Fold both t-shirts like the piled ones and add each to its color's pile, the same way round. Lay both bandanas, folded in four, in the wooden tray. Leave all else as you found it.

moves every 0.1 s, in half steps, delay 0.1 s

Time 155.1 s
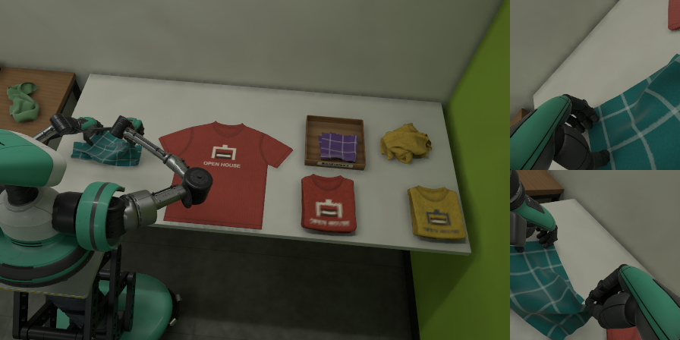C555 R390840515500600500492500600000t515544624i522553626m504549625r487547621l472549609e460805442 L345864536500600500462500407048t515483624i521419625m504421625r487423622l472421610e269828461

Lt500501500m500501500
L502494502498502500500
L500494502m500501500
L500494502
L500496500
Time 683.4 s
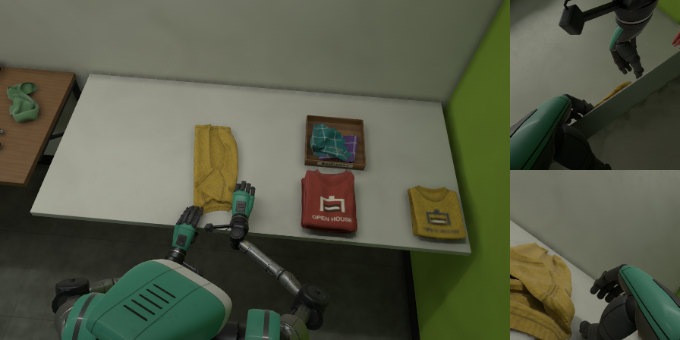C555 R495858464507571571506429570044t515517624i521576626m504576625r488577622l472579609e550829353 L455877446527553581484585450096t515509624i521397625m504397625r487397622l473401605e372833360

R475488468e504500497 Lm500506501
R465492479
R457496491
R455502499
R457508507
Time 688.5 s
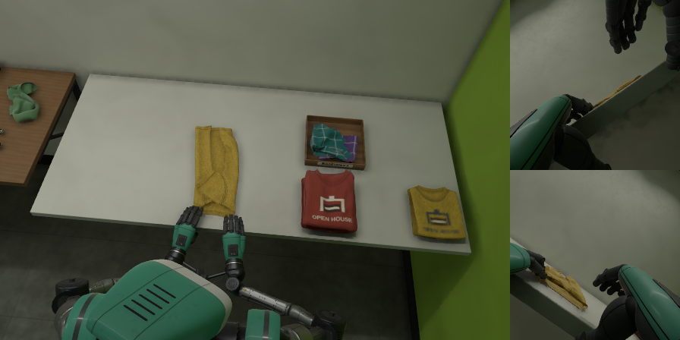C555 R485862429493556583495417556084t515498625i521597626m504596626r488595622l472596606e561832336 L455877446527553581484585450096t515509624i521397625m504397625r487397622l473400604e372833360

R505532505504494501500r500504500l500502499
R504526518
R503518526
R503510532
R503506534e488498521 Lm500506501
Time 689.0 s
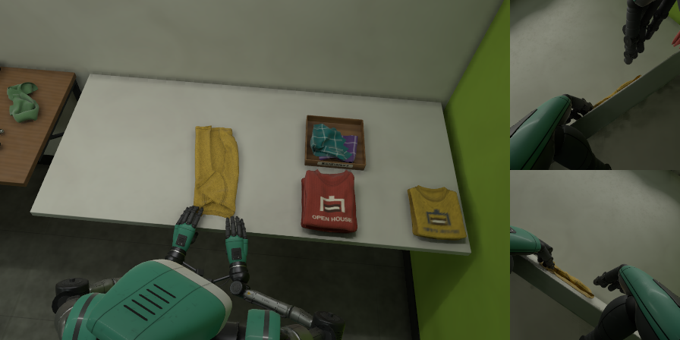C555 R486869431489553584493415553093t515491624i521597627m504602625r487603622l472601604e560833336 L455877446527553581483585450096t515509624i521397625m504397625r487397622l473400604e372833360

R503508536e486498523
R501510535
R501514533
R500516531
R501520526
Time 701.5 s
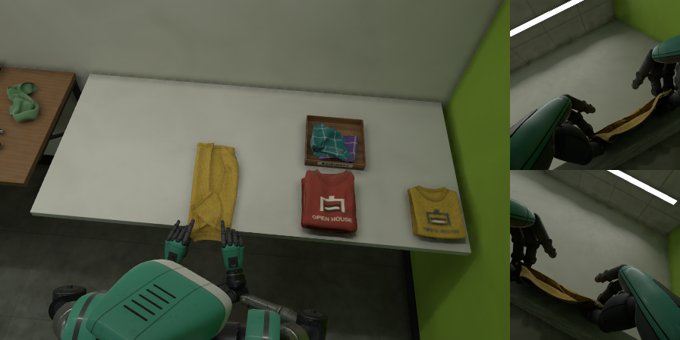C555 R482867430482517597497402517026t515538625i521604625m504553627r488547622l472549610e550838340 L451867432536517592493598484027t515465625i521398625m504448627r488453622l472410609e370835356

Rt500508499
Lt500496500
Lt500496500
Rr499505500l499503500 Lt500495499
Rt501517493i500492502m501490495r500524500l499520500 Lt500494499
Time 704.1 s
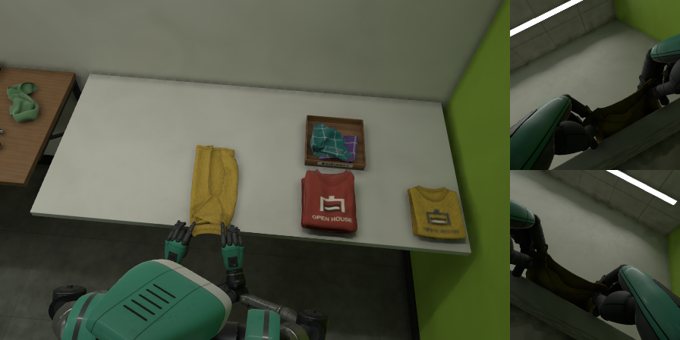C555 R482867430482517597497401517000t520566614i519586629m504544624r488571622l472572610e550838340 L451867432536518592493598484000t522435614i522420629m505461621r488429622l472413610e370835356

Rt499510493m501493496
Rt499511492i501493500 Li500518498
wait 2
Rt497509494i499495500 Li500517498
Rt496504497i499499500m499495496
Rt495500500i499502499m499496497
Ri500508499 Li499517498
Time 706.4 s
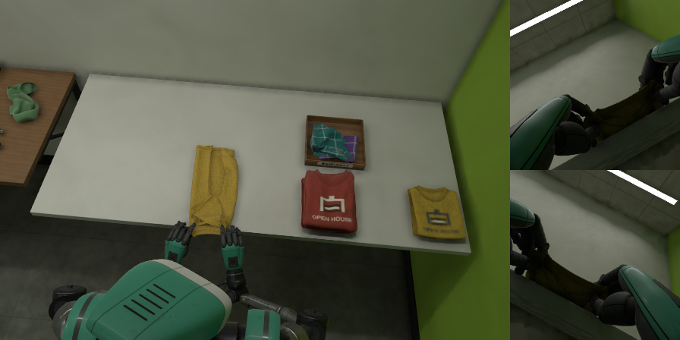C555 R482867430482518597497402517000t520551621i522565627m504549623r488566622l472567610e550838340 L451867432536518592493598484000t519447620i522433628m503451623r488436622l472428612e370835356

Rt494464500i499506497m500528499r500509499l501509500 Lt496539500i499497496m505468499r500491499l501495499
Rt500493499i500512501m500512500l500508500 Lt501509499i499492498m505475498r500491500l500492499
Rt502507500i500510502m500501501 Lt502493500i499491500
Rt502511500i501506502 Lt502489501i500492503m497506502
Rm500496501 Lt501493500i501494503m496512502r500499500
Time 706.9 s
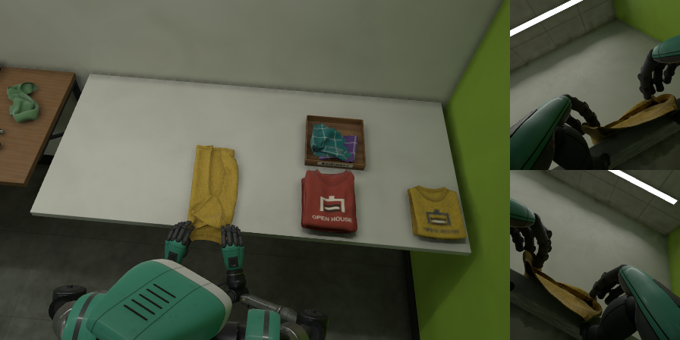C555 R482867430482518597497402517041t514517624i521570625m504575625r488573621l472575609e550838340 L451867432536518592493598484046t514483624i520433622m509413623r488428622l473426609e370835356

Rt500502500m500501500r500499500l500499500 Lm496513502
Rt501508499i500496499m500499499r500495500l500495500
Rt501514498i499492499m500497499
Rr500496500l500496500
Rt500506499m500497500r500497500l500497500
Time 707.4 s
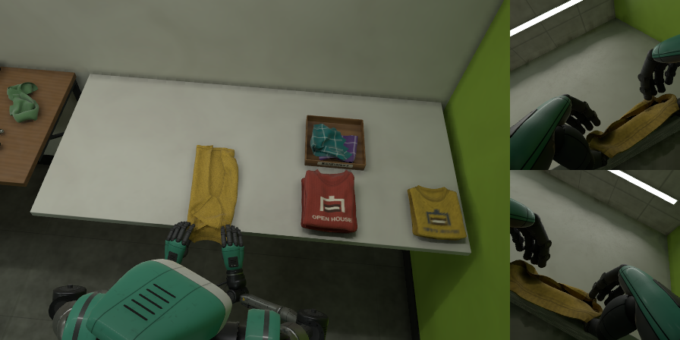C555 R482867430482517597497402517024t516530623i521566624m504571624r488568621l472570609e550838340 L451867432536518592493598484036t515479624i521428625m504427625r488427622l473425609e370835356

Rt500500501m500497500r500496500l500496500
Rt500497501r500496500l500496500
Rt500497501r500496500l500497500
Rt500497501m500499501l500497500
Ri501500501
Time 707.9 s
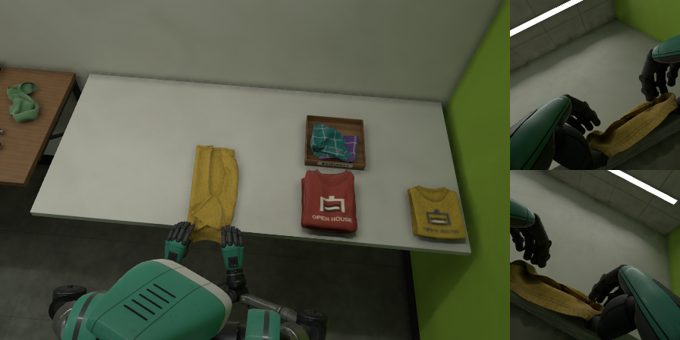C555 R482867430482517597497402517021t516530623i520564624m504568624r488563621l472565610e550838340 L451867432536518592493598484036t515479624i521428625m504427625r488427622l473425609e370835356

Rr500499500
Rm500499500r500498500l501499500
Ri500499500l501498500
Rm500499500
Rr500499500
Rm500499500
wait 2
Rt500508498i500496499m500498499 Lt500496500i500504500m500505500r500505500l500505500
Rt502521493i499489496m500494498
Rt503532486i499483494m500491497r500499500l500499500 Li500504500m500505500r500505500l500505500
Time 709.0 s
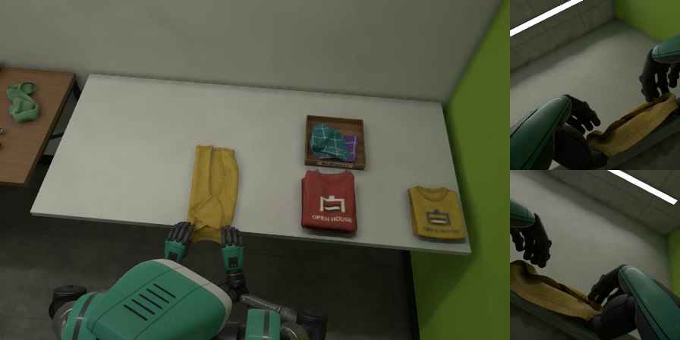C555 R482867430482517597497402517019t516530624i521562625m504565625r488559621l473562609e550838340 L451867432536518592493598484034t515478624i521429625m504428625r488428622l473427609e370835356

Rt504530485i499484493m501491497 Lt500497500i500504500m500505500r500505500l500505500
Ri499484494m501493498r500498500l500498500 Lt500497500i500504500m500505500r500505500l500505500
Rt503524487i499482493m500494498r500498500l500498500 Lt500497500i500504500m500505500r500505500l500504500
Rt503525486i500480492m500493497r500497500l500497500 Lt500496500i500504500m500505500r500505500l500504500
Rt504525486i500479491m500492497r500497500l500497500 Lt500496500i500504500m500505500r500505500l500504500
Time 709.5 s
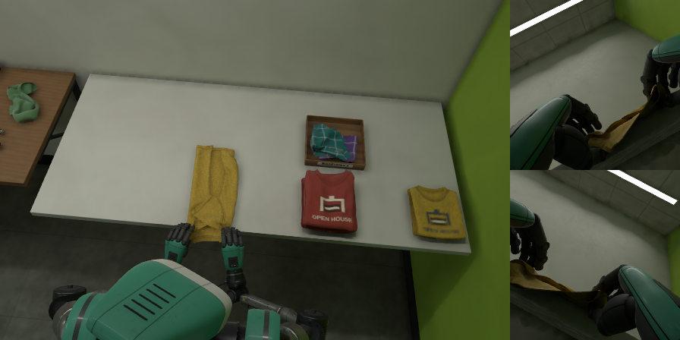C555 R482867430482517597497402517000t516544620i520559624m504559623r488558621l473560609e550838340 L451867432536518592493598484021t515473624i521436625m504437625r488437622l473435609e370835356

Rt503525486i498478491 Lt500496500i500504500m500505500r500505500l500504500
Rt503523487m500492497r500498500l500498500 Lt500496500i500504500m500506500r500505500l500505500
Lt500496500i500504500m500506500r500505500l500504500
Ri499476490m501492497r500498500l500498500 Lt500496500i500504500m500506499r500506500l500505500
Rt506523487 Lt500496500i500504500m500506499r500506500l500505500
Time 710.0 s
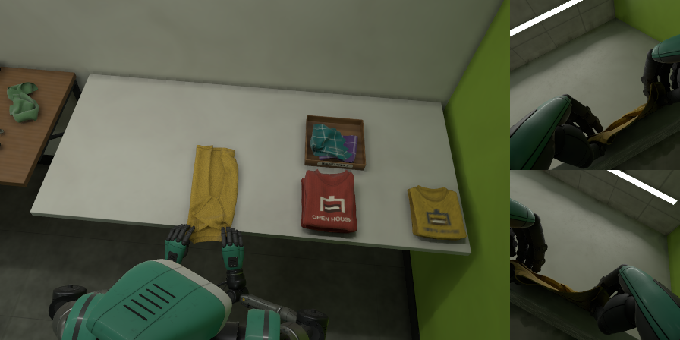C555 R482867430482517597497402517000t514548619i519560626m503557623r488554621l473556610e550838340 L451867432536518592493598484008t515467624i521442625m504445626r488445622l472442609e370835356

Rm501491497 Lt500495500i500504500m500506499r500506500l500505500
Rt505524486r500499500l500499500 Lt500495500i500505500m500506499l500505500
Rt505525486i498475489r500499500 Lt500494500i500505500m501506499l500505500
Rm501491496l500499500 Lt500493499i500506499m501503498
Rm502490496r500499500 Lt500494499m501505498
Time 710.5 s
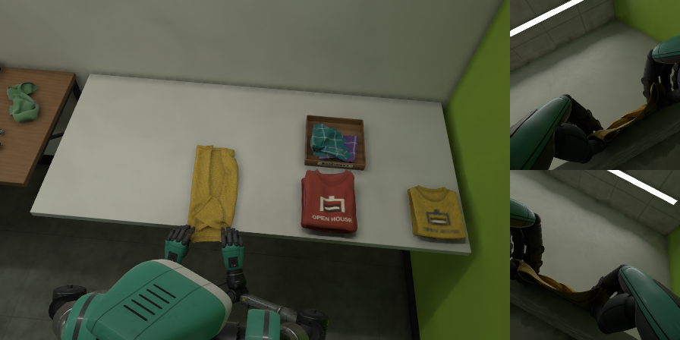C555 R482867430482517597497402517000t515548620i522559626m503557624r488552621l473554610e550838340 L451867432536517592493598484002t515464625i522446626m503448627r488452622l472450609e370835356

Ri498474489l500499500 Lt501481493i498511496m501509496
Rt505525485r500499500 Lt503467485i497518492m501514494
Rt505526485 Lt505457476i497524488m501517491
Rr500499500l500499500
Ri497474488m500489495
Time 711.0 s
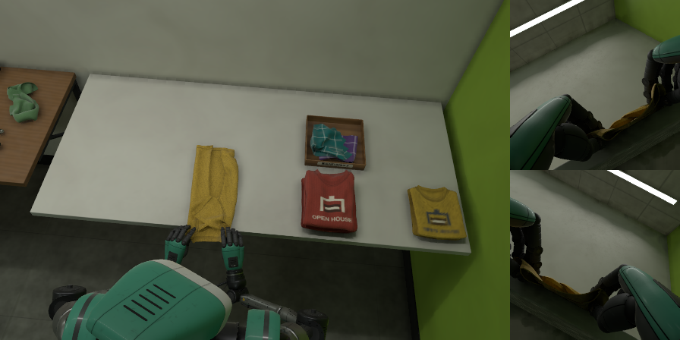C555 R482867430482517597497402517000t515547620i522559627m504557625r488551621l473553610e550838340 L451867432536517592494599484000t516462625i524448626m504448628r488453622l472451609e370835356

Ri497473488
Li497525488
Rt504527484r500499500l500499500
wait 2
Ri496473488
R500496498496500501500 L500496500496500499500
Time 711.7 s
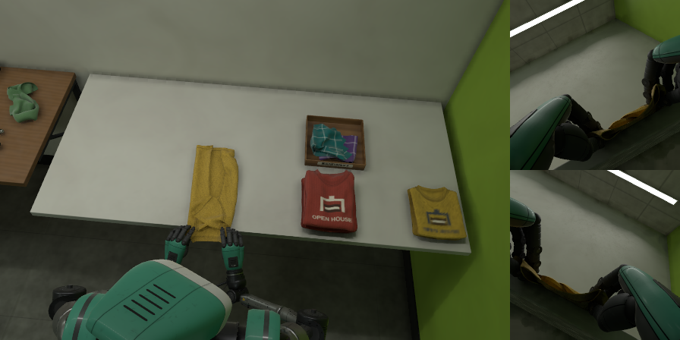C555 R482867430482517597497402517000t516548621i523559627m503556625r488549621l473551610e550838340 L451867432536517592493599484000t515461625i521447626m505448628r488453622l472451609e370835356

R499486494490500502500 L499486496490500500500
R500470490482500504500m501489495 L500472490480500500500
R499456486472500504500 L499456484472500502500t506458476e451466492
R499448484466500505500e549470482 L498446482467500501500
R499448484464500505500t505528483i497472487r500499500l500499500e546470486 L499446484466500503500
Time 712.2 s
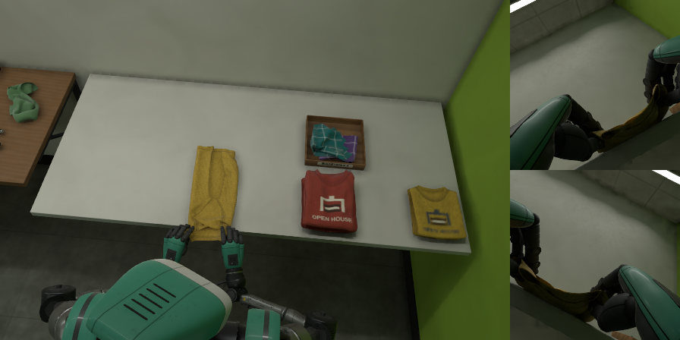C555 R482861427482531593499405532000t515547621i522559627m502555625r488549621l473551610e556836337 L451861430535532588493595469000t515461625i521447626m505449627r488453622l472451609e364831354

R499450486464500503500 L499448486464500503500
R500452488464500503500 L498450488464500503500
R500450488464498503500 L498450488466500503500
R500452488464498503500 L500450488466500503500
R498450488464500503500 L500450488464500501500
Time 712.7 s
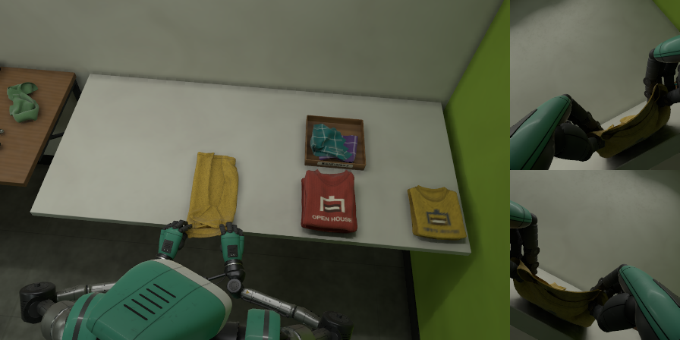C555 R481849424480558579502420560000t515547621i523559627m502555625r488548621l473550610e565829334 L451849426534558574491580441000t515461625i521447626m505449627r488453622l472451609e353821353

R498450488464500503500 L500450490464502501500
R498450490464500503500e514466528 L498448492464502503500e486454521
R498448490464500505500e511462532 L498448492464500503500e489454525
R498446490464500505500 L498448492464500503500e493456526
R498446490462498504500 L500448490464500503500
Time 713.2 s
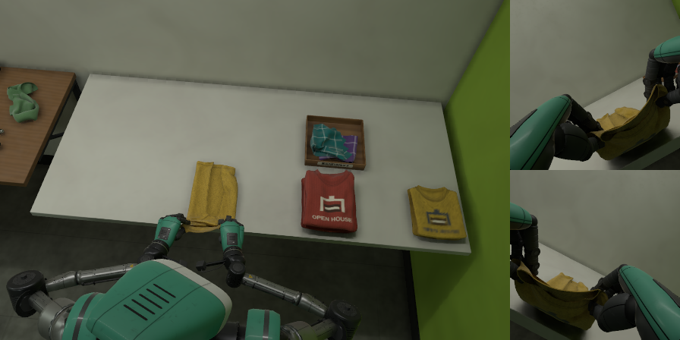C555 R481837420478579558504442581000t515547621i523559627m502555625r488548621l473550610e569821339 L450837423532579552489558419000t515461625i521447626m505449627r488453622l472451609e349811356

R498446490462498504500 L500446490462500504500
R498444492462500504500 L500444492462500504500
R498448492464500503500 L501448494464500503500
R498452492468498503500 L501452494468500503500
R498460492474498501500 L499460494474500501500
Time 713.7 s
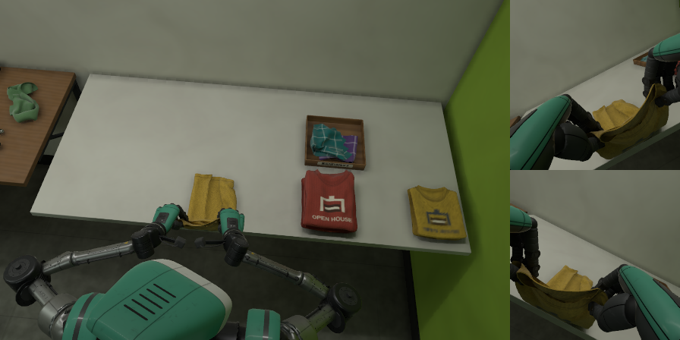C555 R481825417475592531506470595000t515547621i523559627m502555625r488548621l473550610e568813349 L450824420530592525488530405000t515461625i521447626m505449627r488453622l472451609e350802363

R499468494480500502500e491476526 L499470496480502502500
R497480496486500501500 L500482498486502503500
L502490498494500501500
R500498500
hold
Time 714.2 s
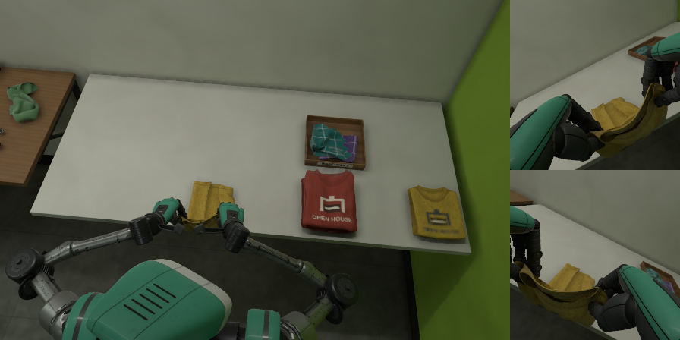C555 R480819416474595518505482598000t515547621i523559627m502555625r488548621l473550610e566809355 L450819419529595513487518402000t515461625i521447626m505449627r488453622l472451609e352798368

hold
hold
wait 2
R501494496 L499496496498500500500
R500490492498500500500 L499490494
R500486490496500501500 L500486490496500501500
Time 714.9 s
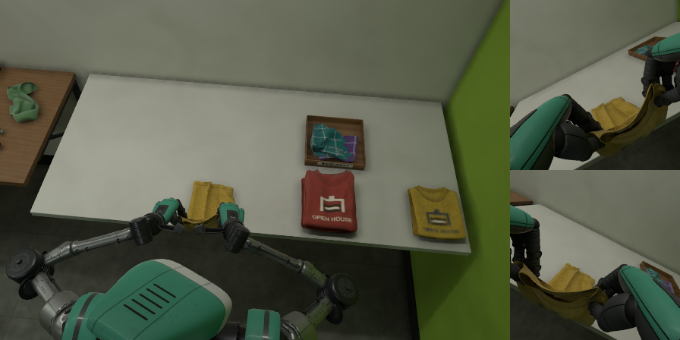C555 R481819416475595519505482598000t515547621i523559627m502555625r488548621l473550610e566808355 L450819419529595513487517402000t515461625i521447626m505449627r488453622l472451609e352798368

R500484488496500501500 L501484487496500501500
R500486490496500501500 L502488489496500501500
R501490494 L501490494
R500494498
hold
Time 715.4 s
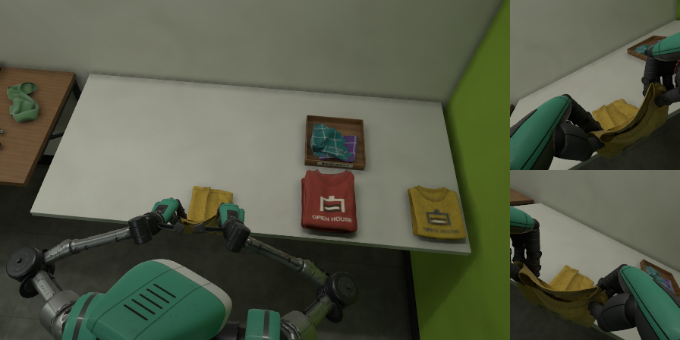C555 R481816414474595516506485599000t515547621i523559627m502555625r488548621l473550610e566807356 L450816417528595511487515402000t515461625i521447626m505449627r488453622l472451609e353797369

hold
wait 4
L500500498 B501500500
B507500500
B516500500
L501500504498500498500 B525500500
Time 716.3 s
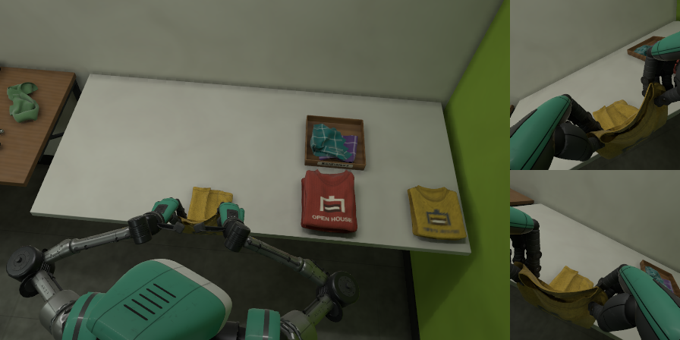C555 R481815415474595516506485599000t515547621i523559627m502555625r488548621l473550610e566807357 L450815417528595511487515402000t515461625i521447626m505449627r488453622l472451609e353797370

R502504508 Le498492498 B531500500
B534500500
B534500500
B530500500
B523500500
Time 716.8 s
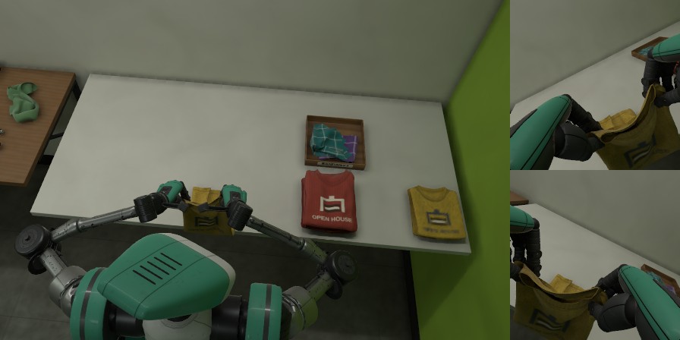C555 R482816431474595516506485599000t515547621i523559627m502555625r488548621l473550610e567807372 L452816434529595510487514402000t515461625i521447626m505449627r488453622l472451609e354796384

B513500500
hold
hold
hold
hold
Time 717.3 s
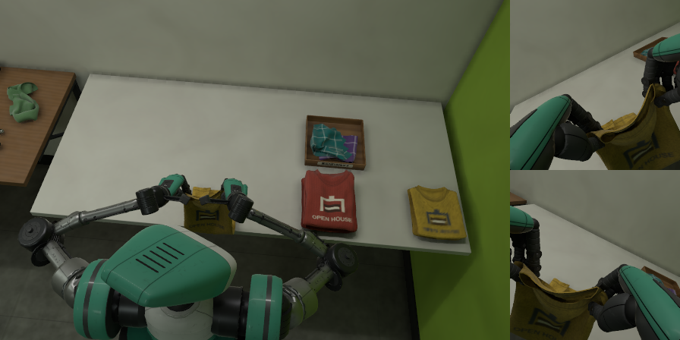C555 R483815435474595516506485599000t515547621i523559627m502554625r488548621l473550610e568807378 L452815438529595510487514402000t515461625i521447626m505449627r488453622l472451609e354796391

hold
hold
hold
L500498498
hold
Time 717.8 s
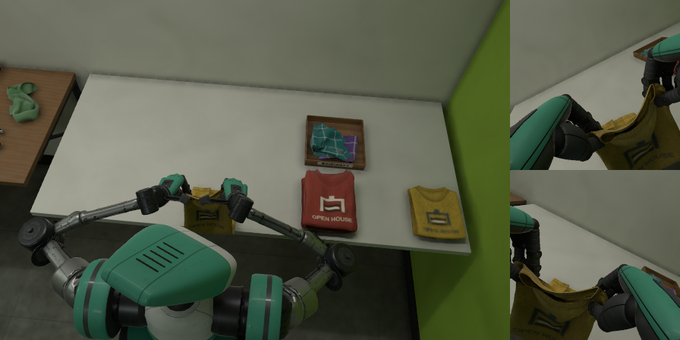C555 R483816436474595516506485599000t515547621i523559627m502554625r488548621l473550610e568807378 L452815438529595510487514402000t515461625i521447626m505449627r488453622l472451609e354796391

hold
hold
hold
hold
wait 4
R500502510494500501500 L502502510494500501500
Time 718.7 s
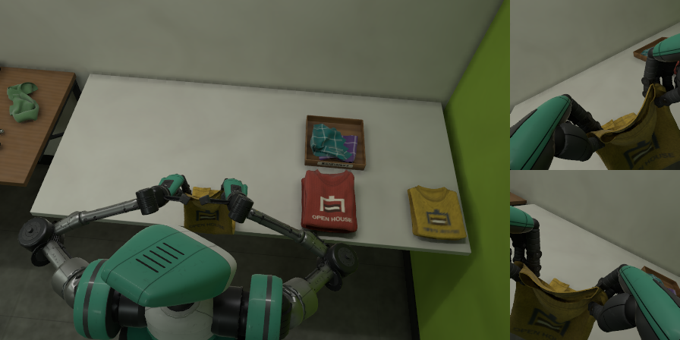C555 R483816436474595516506485599000t515547621i523559627m502554625r488548621l473550610e568807378 L452815439529595510487514402000t515461625i521447626m505449627r488453622l472451609e354796391

R503506524488500500500 L503506524488500500500
R504512538480500502500 L504512540482500502500
R504518548476498503500 L504520550476500503500
R503524553474498503500 L505524552474500503500
R504526550476500503500 L504528550476500503500
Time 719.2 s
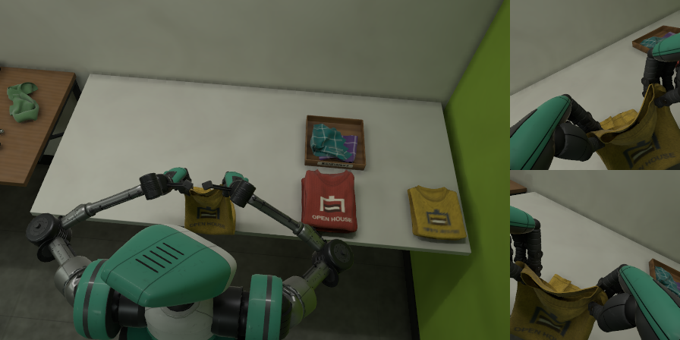C555 R483819443473596501505500600000t515547621i523559627m502554625r488548621l473550610e565807381 L453819446527596496487499401000t515461625i521447626m505449627r488453622l472451609e359797395

R503532544476500503500 L504532546478500503500
R502536540478500503500 L503538544478500503500
R504542538480500502500 L504540540480500502500
R503544536484500501500 L503544536484500501500
R503546532484500501500 L503546532484500501500
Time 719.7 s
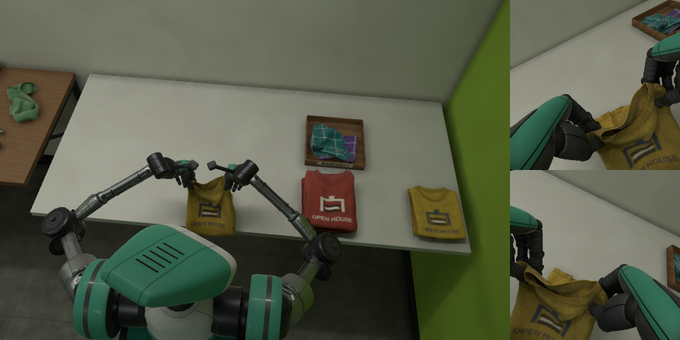C555 R484828454471594482505520598000t515547621i523559627m502554625r488548621l473550610e558808386 L454828457525594477487480403000t515461625i521447626m505449627r488453622l472451609e367799401

R502546530486500501500 L502548530486498501500
R502548528486500501500 L504548528486498501500
R501550526488500500500 L501550526488500500500e523508512
R503550524488500500500 L501550524488500500500e522506510
R503552522488500500500 L503550522488500500500
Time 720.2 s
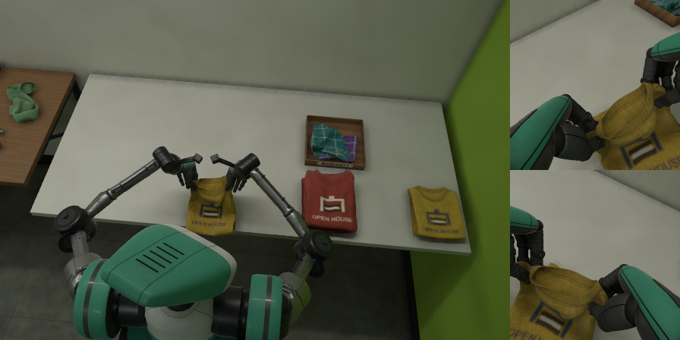C555 R485840461470591470505533594000t515547621i523559627m502554625r488548621l473550610e552810389 L455841464524590465487467406000t515461625i521447626m505449627r488453622l472451609e374802404

R502550520486502503500 L503550522486500501500
R500552518482502502500 L502552520482500502500
R500544518478500503500 L502546518478500503500
R501536516476500503500 L501538516476500503500
R500526510480500502500 L500526510480500502500
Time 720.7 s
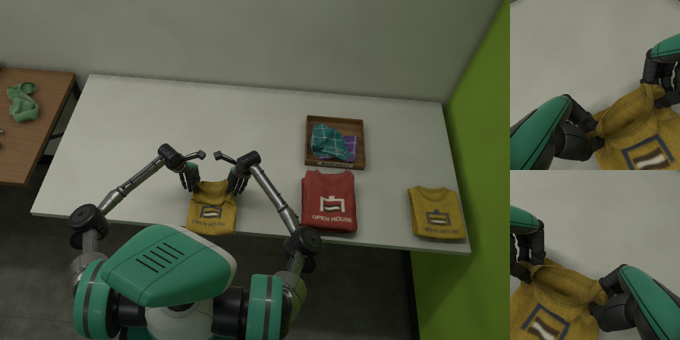C555 R485853466468584456504548588000t515547621i523559627m502554625r488548621l473550610e544811393 L455853468523584450487452413000t515461625i521447626m505449627r488453622l472451609e383805407

R499516504486500501500 L501514506486500503500
R500506500 L500506502
hold
L500500498500498500500
hold
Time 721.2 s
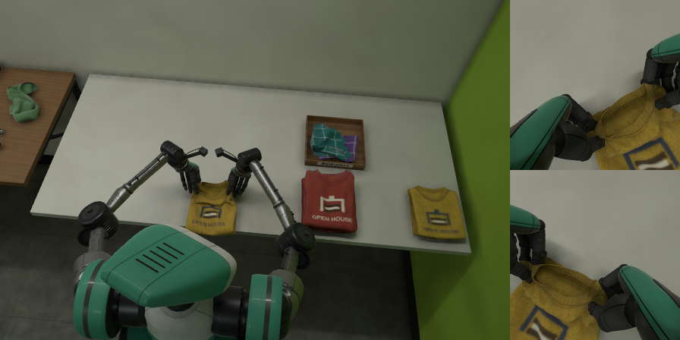C555 R486856466468579449504555583000t515547621i523559627m502554625r488548621l473550610e539810395 L455856469522580443488445418000t515461625i521447626m505449627r488453622l472451609e389805409

R500500500 L500498500500500500500
hold
hold
R501500504498500500500 L499498504
R502500508 L500500510498500500500
R503498514494500501500 L500500520494500499500
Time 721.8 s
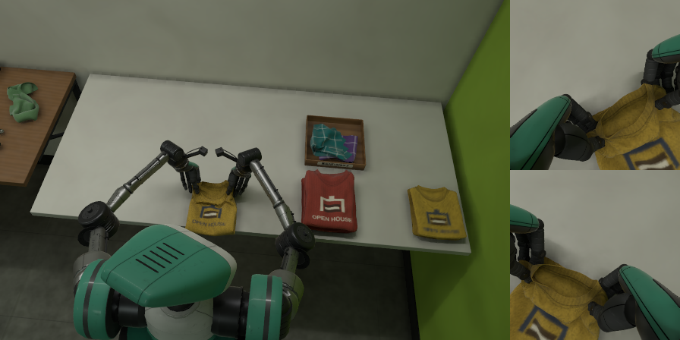C555 R486856467467579448504556583000t515547621i523559627m502554625r488548621l473550610e538810396 L455856470522579443488445418000t515461625i521447626m505449627r488453622l472451609e389805409

R502500518492500500500 L501502526492500500500
R502504520490500500500 L501504526490500502500
R501508516490500500500 L502508520490500502500
R500506512492500502500 L501508514492500502500
R500504508494500501500 L502506510494500501500
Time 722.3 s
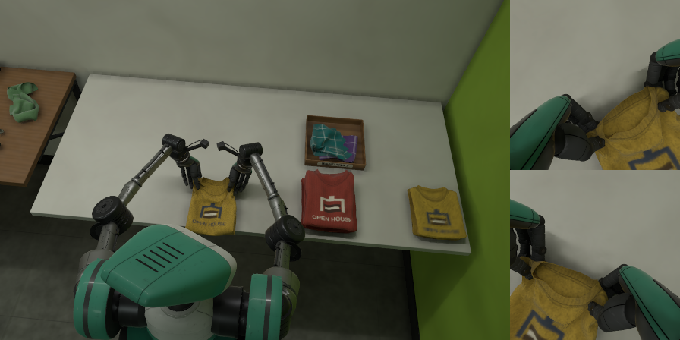C555 R486857471467575442504562578000t515547621i523559627m502554625r488548621l473550610e531805399 L455857475522575437489438423000t515461625i521447626m505449627r488453622l472451609e400802412

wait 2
R500500500
hold
Rt505528484i496473488 Lt506459477l500499500
Rt503517491i497481492m502496497r499505501l499505500 Lt504471485i498515493m500508494r499495500l499495501
Rt501495500i498498497m501507500r499515501l498515501 Lt501495496i499498498m499493498r500490500l499485501
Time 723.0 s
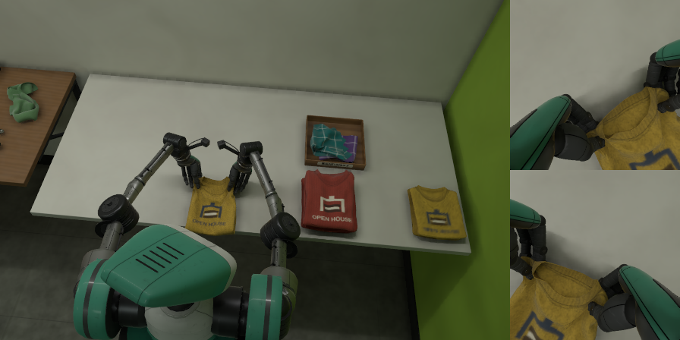C555 R487857472467573441504564577000t515547621i523559627m502554625r488548621l473550610e527803401 L456857476521574436489436424000t515461625i521447626m505449627r488453622l472451609e405800413

Rt500479503i498511499m501514500r500518500l499517500 Lt500513499i501486499m500486499r499482500l500478501
Rt500476504i499511499m501514501r501512500l501514499 Lt501517500i502483500m500482499r500486500l501484500
Rt500479503r501509500l501508499 Lt500518501i501485499r501491499l501493499
Rt499492501i500503500m500503501l501505500 Lt500507501i500495500m500494500r501494500l501497499
Rt500499500 Lt500501501m500499500
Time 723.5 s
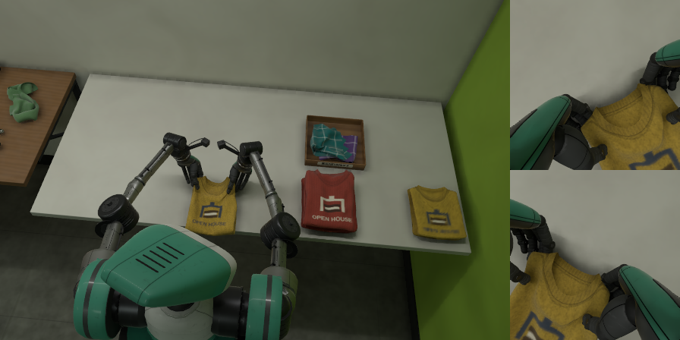C555 R487857472467573441504564577030t515525624i521569626m504570625r488567622l472570609e527803401 L456857476521574436489436424029t515475624i521430625m504431625r487435622l472430610e405800413

Ri500499500m500499500 Lm500501500
Li500501500
Rt500501500
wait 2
R503498505506500499500 L497498505506500499500
R508496511512500498500 L493496508512500500500
R514494518522500497500 L488494513522500497500
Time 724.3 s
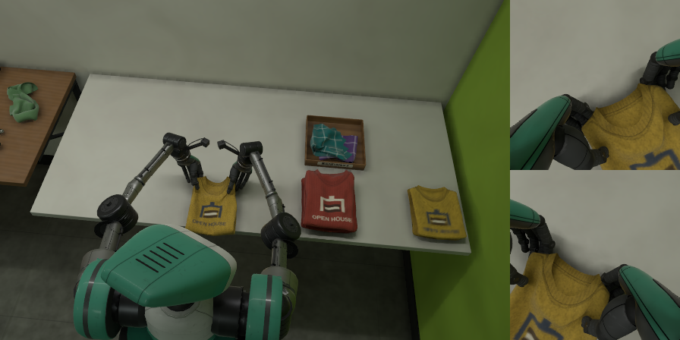C555 R487857473467575443504562579030t515524624i521569626m504569626r488570622l473572610e527803401 L455857477521575438489438422031t515476625i521430625m504431625r488431622l472428609e404801413

R519492523528500498500 L485492517528500496500
R521492524530500498500e550512483 L482490522530500496500
R521490524530500498500 L485490524530500498500
R521490524530500498500 L485490526530500498500
R519488523530500498500 L487486525530498496500e459500488
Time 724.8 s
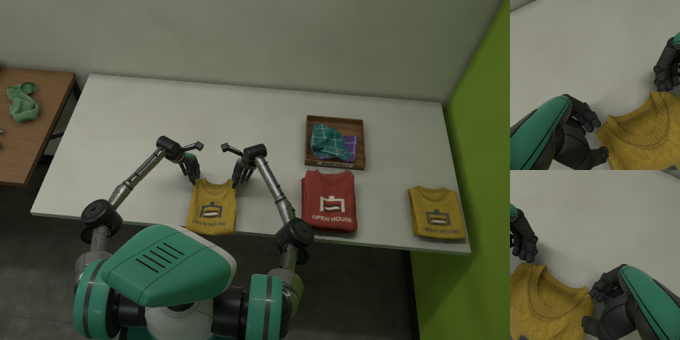C555 R492856479469587462504541591030t515524624i521569626m504569626r488570622l473572610e537806397 L452856483523588457487459410031t515476625i521430625m504431625r488431622l472428609e392804410

R518482519528502498500 L486480521528498496500
R515474515526502497500 L487474517526500497500
R513470512522500497500 L489470515520500498500
R510468510516500499500 L492468512516500499500
R508470507512500500500 L495468507512500500500
